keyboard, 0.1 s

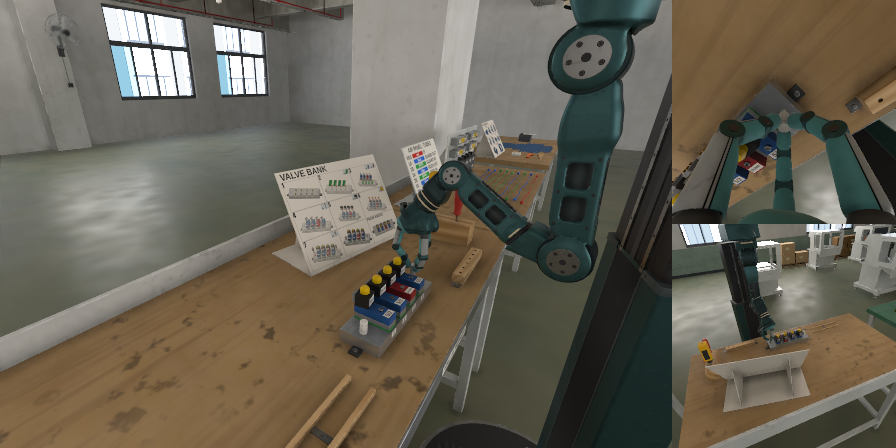R 200 417 757, 0 100 -2, 94 -1 -33, 11, tips 0 -13 152, 12 7 152, -12 7 153. Base. Camera 493, 0 38 93, 100 -1 0

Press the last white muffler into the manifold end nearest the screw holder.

> f3 x11
